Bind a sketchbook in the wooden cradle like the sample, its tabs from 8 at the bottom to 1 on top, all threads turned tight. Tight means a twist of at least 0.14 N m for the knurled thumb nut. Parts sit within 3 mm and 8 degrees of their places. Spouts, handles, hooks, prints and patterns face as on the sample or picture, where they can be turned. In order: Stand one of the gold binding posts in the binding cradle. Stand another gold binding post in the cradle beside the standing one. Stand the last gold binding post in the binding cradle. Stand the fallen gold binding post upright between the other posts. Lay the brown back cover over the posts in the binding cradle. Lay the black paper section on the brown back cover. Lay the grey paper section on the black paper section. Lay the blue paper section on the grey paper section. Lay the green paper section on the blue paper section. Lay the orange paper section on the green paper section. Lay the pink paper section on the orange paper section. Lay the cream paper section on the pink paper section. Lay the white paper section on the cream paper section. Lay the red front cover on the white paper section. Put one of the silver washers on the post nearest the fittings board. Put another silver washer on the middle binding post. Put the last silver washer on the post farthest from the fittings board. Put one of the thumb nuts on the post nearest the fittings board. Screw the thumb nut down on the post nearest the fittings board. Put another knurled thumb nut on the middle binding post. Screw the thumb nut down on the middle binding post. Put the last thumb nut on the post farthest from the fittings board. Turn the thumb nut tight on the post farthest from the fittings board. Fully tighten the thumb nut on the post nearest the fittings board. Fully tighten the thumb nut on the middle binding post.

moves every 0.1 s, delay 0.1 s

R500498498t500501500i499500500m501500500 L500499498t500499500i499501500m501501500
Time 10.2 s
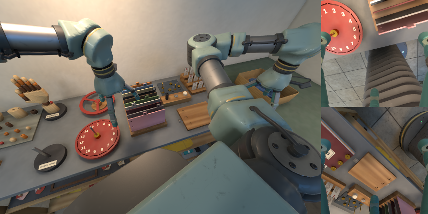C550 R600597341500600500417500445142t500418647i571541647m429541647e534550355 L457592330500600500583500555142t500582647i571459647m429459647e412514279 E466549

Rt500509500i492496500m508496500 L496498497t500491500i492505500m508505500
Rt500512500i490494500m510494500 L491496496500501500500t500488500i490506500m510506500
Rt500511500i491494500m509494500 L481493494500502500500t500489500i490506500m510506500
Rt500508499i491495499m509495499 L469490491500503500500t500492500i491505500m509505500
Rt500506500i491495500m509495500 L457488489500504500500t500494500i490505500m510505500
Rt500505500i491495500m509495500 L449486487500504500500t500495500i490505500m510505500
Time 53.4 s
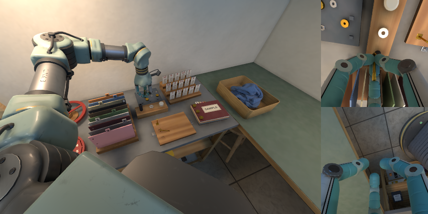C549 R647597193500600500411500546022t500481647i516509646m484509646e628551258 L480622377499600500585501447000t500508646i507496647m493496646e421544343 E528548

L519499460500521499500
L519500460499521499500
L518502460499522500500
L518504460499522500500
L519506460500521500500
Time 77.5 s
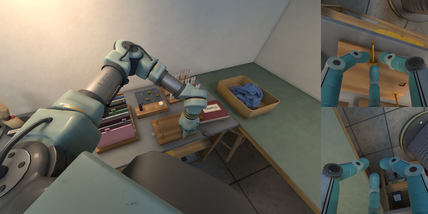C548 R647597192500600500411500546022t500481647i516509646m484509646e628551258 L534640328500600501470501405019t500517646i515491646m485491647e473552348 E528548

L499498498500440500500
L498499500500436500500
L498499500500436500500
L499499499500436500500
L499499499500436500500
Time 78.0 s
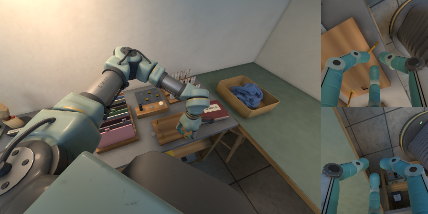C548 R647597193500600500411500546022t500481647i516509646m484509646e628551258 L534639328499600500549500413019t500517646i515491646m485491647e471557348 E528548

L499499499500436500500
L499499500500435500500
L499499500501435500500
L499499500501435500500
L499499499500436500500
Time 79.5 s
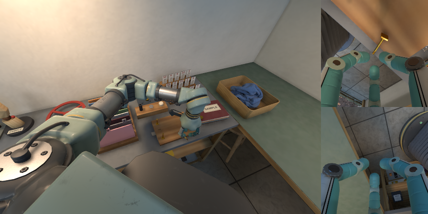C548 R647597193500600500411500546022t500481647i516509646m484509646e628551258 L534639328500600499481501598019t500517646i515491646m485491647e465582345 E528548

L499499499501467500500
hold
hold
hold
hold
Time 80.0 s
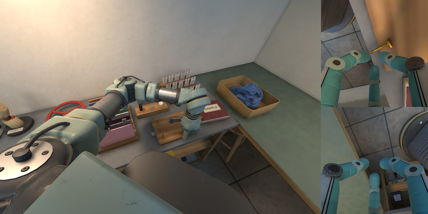C548 R647597193500600500411500546022t500481647i516509646m484509646e628551258 L534639328500600500445500584019t500517646i515491646m485491647e465583344 E528548

L499499500502500501500
L500500499504500503500t500496498i496503498m505503497e511489502
L501502498509500506500t500498500i498501500m502501500
L501503498513499509500t500495498i494503497m506504497e530475502
L501504498516499511500t500492496i489506494m511506494e539472499
L501504498517498512500t500501501i502499501m499499501e545470496
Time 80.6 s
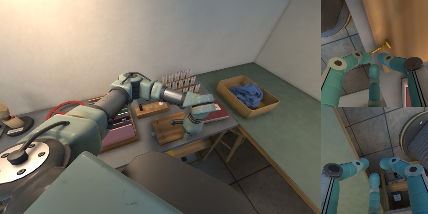C548 R647597193500600500411500546022t500481647i516509646m484509646e628551258 L534641328491599513446484582006t500512644i509494644m491495644e474576345 E528548

L501504498518498512500t500499500i499501500m501501500e548472492
L501505498518499512500t500505503i506497504m494496504e550473488
L501505499518499512500i503498502m496498502e550477484
L501505498518499513500e552480479
L501505498518498513500e550484476
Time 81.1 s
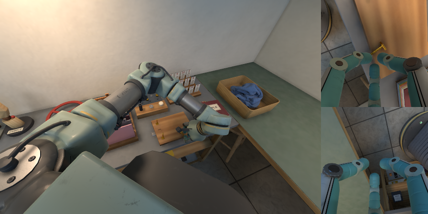C548 R647597193500600500411500546022t500481647i516509646m484509646e627551258 L535643328475590535449457574012t500514646i512493646m488493646e490567342 E528548

L501505498518498512500e548490473
L501506499516499510500
L501509499513499509500
L500514499509499506500
R498498500 L499517499
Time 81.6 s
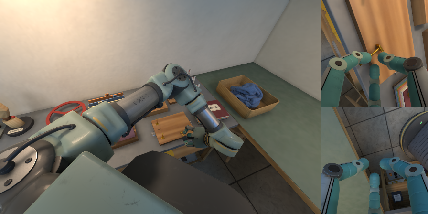C548 R647597193500600500411500546022t500481647i516509646m484509646e627551258 L535647328460573554457432560014t500515646i513493646m487493646e511565330 E528548

L498516500502500501500
L498513499
L499508499
L499505500m499498501
hold
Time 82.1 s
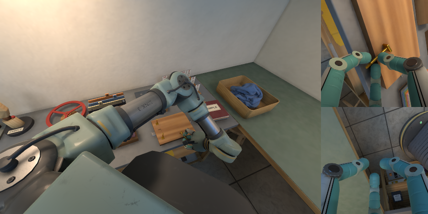C548 R647597193500600500411500546022t500481647i516509646m484509646e627551258 L535651328459572556458431558012t500515646i513493646m488496645e512568328 E528548

hold
L498500500
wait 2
L498501500t500501500i496502500m504503500
hold
L498502500m505503500
Li496503500m505503499
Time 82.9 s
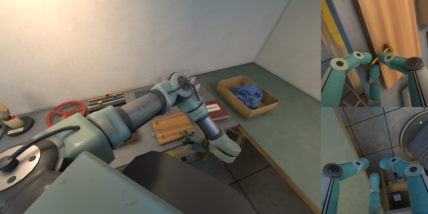C548 R647597193500600500411500546022t500481647i516509646m484509646e627551258 L535652328459572556458430558012t500516646i511494646m489494647e512569328 E528548

Lt500501500i496502500m505503499
Li499500500m502501499
Lt500497499i496502497m505502497
L498500501
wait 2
L498498501
L498496501
L498491501
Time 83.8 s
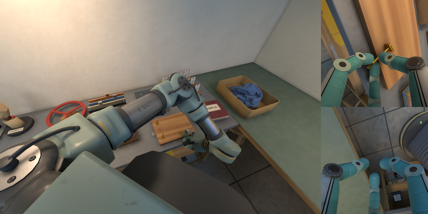C548 R647597193500600500411500546022t500481647i516509646m484509646e627551259 L535652328459572556458430558008t500517646i509495646m492495646e512569328 E528548

L498487500
L499482500m503503498
L499479499
L499478499
L499478499
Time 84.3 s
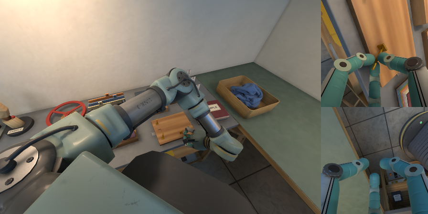C548 R647597193500600500411500546022t500481647i516509646m484509646e627551258 L535647328459572556458431558004t500515646i507496645m494497645e512565329 E528548

L499480500
L499483499
L499488499
hold
L498497500
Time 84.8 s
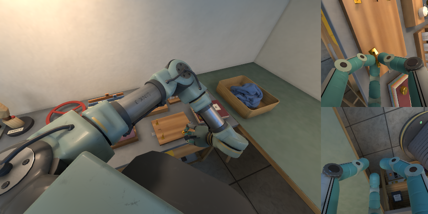C548 R647597193500600500411500546022t500481647i516509646m484509646e627551258 L535640328459572556458431559003t500515646i506496645m495497645e512559330 E528548

hold
hold
hold
L496498500499501499500
L492497501496503498500
L485497504492505496500
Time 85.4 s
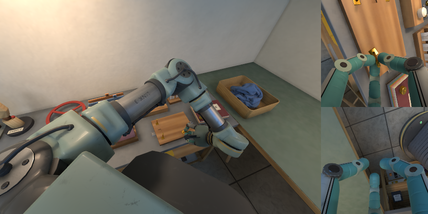C548 R647597193500600500411500546022t500481647i516509646m484509646e627551258 L535639328459573555458431559003t500515646i506496645m495497645e510558331 E528548

L478496507488507494500
L473495508485509492500
L470495509483511491500
L469495509482512491500i500501500
L469495509482511491500
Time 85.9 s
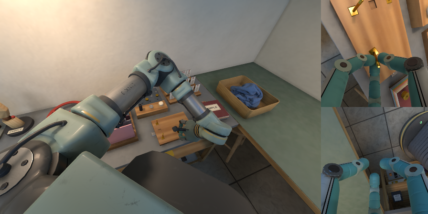C548 R647597193500600500411500546022t500481647i516509646m484509646e627551258 L525638331473586544460448576003t500515646i506496645m495497645e488556344 E528548

L470495509483511491500
L470495509484510492500t500499500i499501500
L471497508487509493500
L472499508490507495500
L474501507493505496500t500498499m501501500
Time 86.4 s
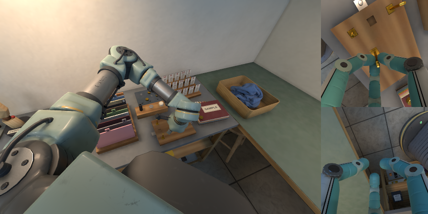C548 R647597193500600500411500546022t500481647i516509646m484509646e628551258 L514637334489596526468472591002t500515646i506497645m495497645e460557350 E528548

L475503507494503497500i498501499
L476504507495502498500
L476504507496502498500
L479504505497502499500m502501499
L482505504498502499500
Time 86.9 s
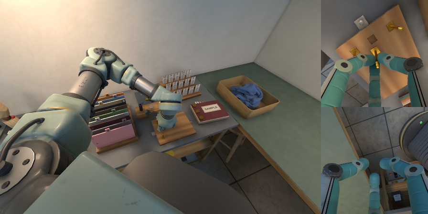C548 R647597193500600500411500546022t500481647i516509646m484509646e628551258 L504639337494598518472481594002t500514646i506497645m495497645e444558349 E528548

L488504503
L493503502
hold
hold
hold
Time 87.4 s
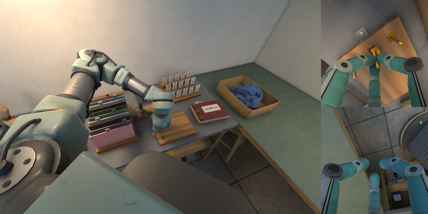C548 R647597193500600500411500546022t500481647i516509646m484509646e628551258 L501641338495598517473482595002t500514646i506497645m495497645e441559349 E528548

L499500500497499499500
L499500500495498498500
L498501501492496497500
L498501501490495496500
L499501501492496497500
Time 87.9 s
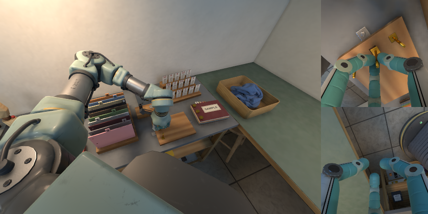C548 R647597193500600500411500546022t500481647i516509646m484509646e628551258 L501641338497599511470489595002t500514646i506497645m495497645e438560348 E528548

L499501500495498498500
hold
L499500500
hold
Lm501501500
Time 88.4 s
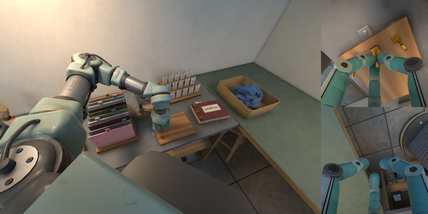C548 R647597193500600500411500546022t500481647i516509646m484509646e628551258 L501642339499600505468495594002t500514646i506497645m495497645e435562348 E528548

Li498502499
hold
L498499498501500496500m501502499
L496499498503500490500
L493500497505500484500t500498500
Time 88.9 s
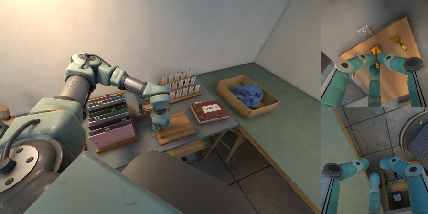C548 R647597193500600500411500546022t500481647i516509646m484509646e628551258 L501642339503600506467496594001t500514646i505497645m495498645e432562347 E528548

L491501496506500481500
L491502496506500484500
L493501497504500490500
L495500498501500496500
L497500499499500501500
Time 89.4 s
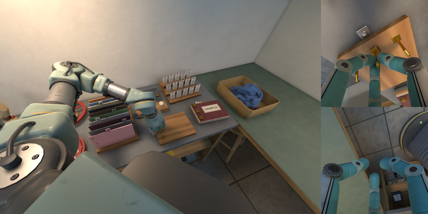C548 R647597193500600500411500546022t500481647i516509646m484509646e628551258 L499643338522597512466496594001t500514646i505497645m495498645e419566342 E528548

L500500499498500505500
L503500500497500510500
L505500501496500513500
L507500503495500515500
L506501502495500513500
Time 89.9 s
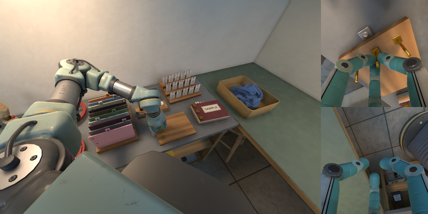C548 R647597193500600500411500546022t500481647i516509646m484509646e628551258 L499643338509599508467496594001t500514646i505497645m495498645e428564345 E528548

L505501501496500510500
L502501500498500506500
L501500500
Le505496502
hold
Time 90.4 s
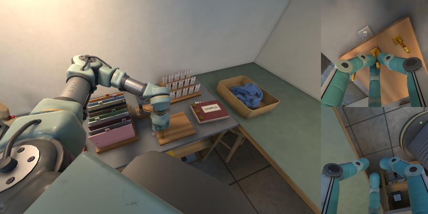C548 R647597193500600500411500546022t500481647i516509646m484509646e628551258 L500644338499600504468496595001t500514646i505497645m495498645e435563347 E528548

hold
hold
hold
L498498500
hold
hold
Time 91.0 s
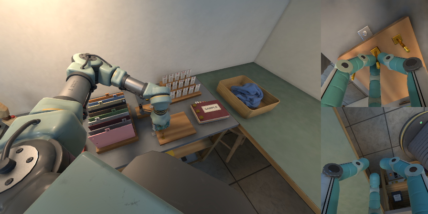C548 R647597193500600500411500546022t500481647i516509646m484509646e628550258 L501643339499600504468496595001t500514646i505497645m495498645e435562348 E528548

L499499500
Li500502499m501501499
hold
hold
hold
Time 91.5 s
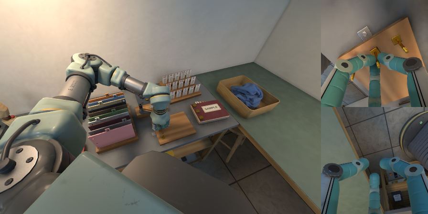C548 R647597193500600500411500546022t500481647i516509646m484509646e628550258 L500643339499600504468496595001t500514646i506498645m495498645e435562348 E528548

hold
L499497500t500496498i499502499m502501499
L499496500
Li498502499
hold
L499498499m502502499
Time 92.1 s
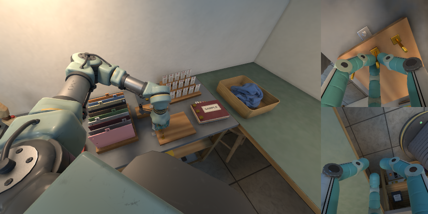C548 R647597193500600500411500546022t500481647i516509646m484509646e628550258 L500643339499600504468496594001t500514646i506497645m496498645e435561348 E528548

hold
hold
L500499498501500503500i497502499
L501499498501500505500
L501500498m503502498
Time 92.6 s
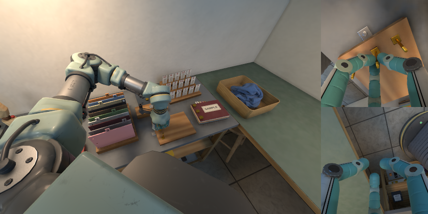C548 R647597193500600500411500546022t500481647i516509646m484509646e628550258 L500642339499600504468495594001t500514646i506497645m496498645e435561348 E528548

L501501499501500502500
hold
L499502499
L498502499
L499503499
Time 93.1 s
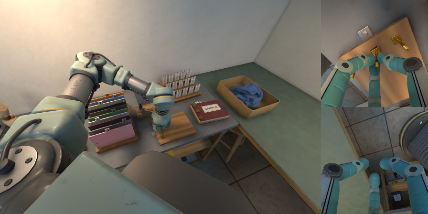C548 R647597193500600500411500546022t500481647i516509646m484509646e628550258 L501643338495600506468493594001t500514646i505497646m496498645e439561348 E528548

hold
hold
Lt500496498i496502497m504502498
hold
hold
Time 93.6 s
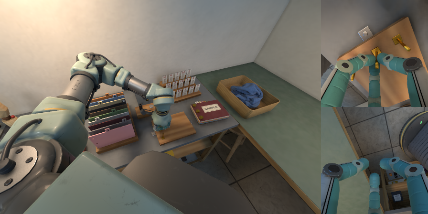C548 R647597193500600500411500546022t500481647i516509646m484509646e628551258 L501644338495600506468493594000t500513646i505497645m496497645e439561348 E528548

Lt500498499i498501499m502501499
Lt500501500i500501500m500501500
Lt500502500i501500500m499500500
Lt500503500i502499500m498499500
hold
hold
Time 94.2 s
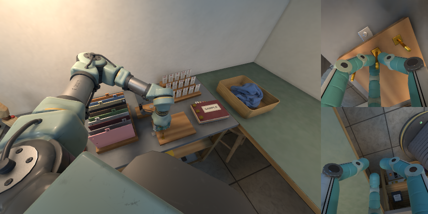C548 R647597193500600500411500546022t500481647i516509646m484509646e628551258 L501644338495600506468493594004t500516646i506496645m495497645e439562348 E528548

L499498500499504500500t500499501i505498501m495497501
L498498502498511499500t500498501i505498501m495497501
L498499503498518498500i504498501m495497501
L497502504497521498500i503498501
L498506503497522498500
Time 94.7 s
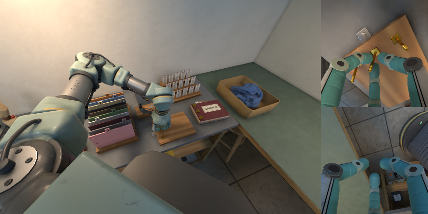C548 R647597193500600500411500546022t500481647i516509646m484509646e628550258 L501644339496600504477495597011t500515646i511494646m489494646e438561348 E528548

L498509502497522498500
L499510500497520498500m499500500
L499508500498517498500
L499505499499512499500
hold
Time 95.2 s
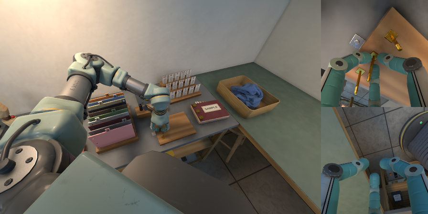C548 R647597193500600500411500546022t500481647i516509646m484509646e628550258 L500648340500600501510499600013t500514647i513493647m488493646e436562348 E528548

hold
hold
hold
L500499498t500495500i495503500m504502500
L500500497
Lt500495500
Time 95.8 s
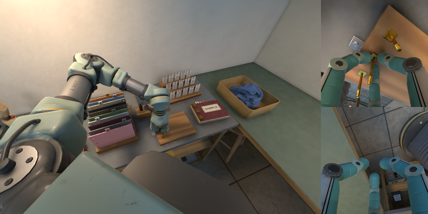C548 R647597193500600500411500546022t500481647i516509646m484509646e628550258 L500648340500600501513499599012t500514647i512493647m488493646e436562348 E528548

Lt500495500i495503500m504502500
Lt500500499i499501500m504502500
Lt500499499i498501498m501501499
Lt500497498i494503496m504502497
Li495503497
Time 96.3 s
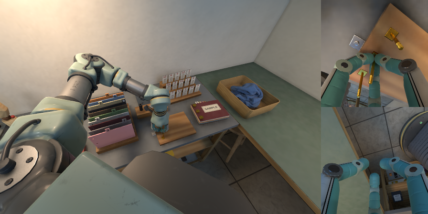C548 R647597193500600500411500546022t500481647i516509646m484509646e628550258 L501648339500600501513499599003t500509646i508495647m491495647e436562348 E528548

hold
hold
L500499498i495502498
L500499497499500500500
L499499498496500499500i495502497m504502498
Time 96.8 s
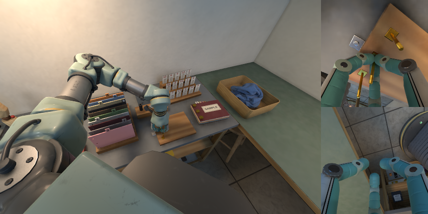C548 R647597193500600500411500546022t500481647i516509646m484509646e628550258 L501649339500600501513499599002t500508646i508496647m492496646e436562348 E528548

L499500500492500498500
L499500501489500497500t500496498i494502497m505502498
L498501502488500497500t500495498i493503497
L498501502490500497500
L498501502492500498500
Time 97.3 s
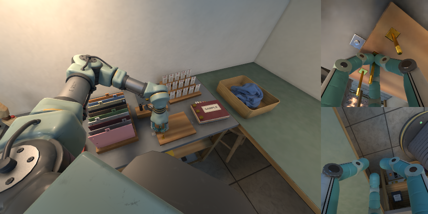C549 R647597193500600500411500546022t500481647i516509646m484509646e628550258 L501649339503599488513511598001t500508646i508496647m492496646e434563347 E528548

Lm505502497
hold
L499500500
hold
hold
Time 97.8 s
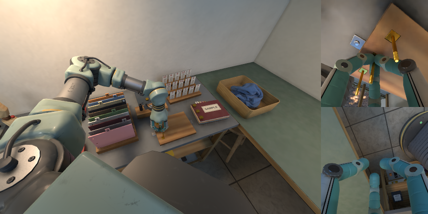C548 R647597193500600500411500546022t500481647i516509646m484509646e628550258 L500649340504598483514516598001t500508646i508496647m492496646e433564347 E528548

hold
Lt500498499i497501498m502501499
Lt500501500i500501500m500501500
Lt500502500i501499500m499499500
Lt500503500i502499500m498499500
Lt500504500i503498500m497498500
Lt500508500i507496500m494496500
Lt500509501i506496500m495497500
Lt500509501
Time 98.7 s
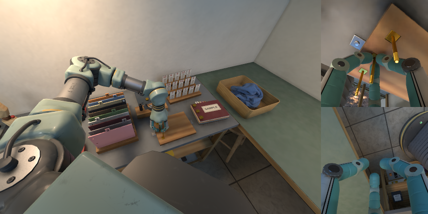C548 R647597193500600500411500546022t500481647i516509646m484509646e628550258 L500649340504598483514516598011t500513645i512493647m488493646e433564347 E528548

Lt500508502
Lt500507502
Lt500506502
Lt500506502
hold
Lt500505503
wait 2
L499497499503500500500t500509503i503498500m496498501
L499493499506500501500t500510502
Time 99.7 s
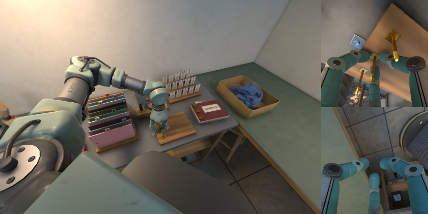C548 R647597193500600500411500546022t500481647i516509646m484509646e628551258 L500649340504599483514516598019t500518646i515491647m485492646e433564347 E528548

L499484499509500502500t500510502
L500476499509499502500t500503500m499499500e506479503
L500469498510499502500t500496499e506475503
L500468497509500502500t500494499e505477502
L499473495507500502500t500495499e504482502
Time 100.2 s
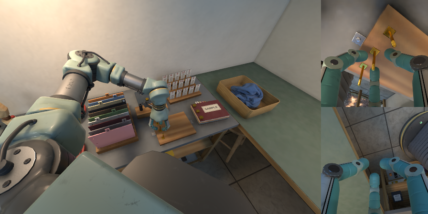C549 R647597193500600500411500546022t500481647i516509646m484509646e628551258 L501641340502600496513504599029t500525648i518489647m482490647e434556347 E528548

L499478492
L499480484t500499499
L498480477
L499481475
L499486478
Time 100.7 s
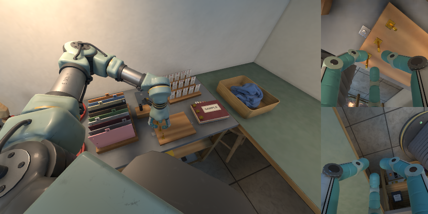C548 R647597193500600500411500546022t500481647i516509646m484509646e628551258 L500633336500600500512499599026t500521647i518489647m482490647e434552348 E528548

L499492485
hold
hold
hold
B499500501
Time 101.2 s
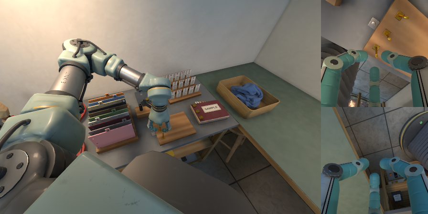C548 R647597193500600500411500546022t500481647i516509646m484509646e628551258 L500629330500600500512500599026t500521646i518489647m482490647e435550348 E528548

B492497511
B480491528
B468485545
B461481554
B460481554
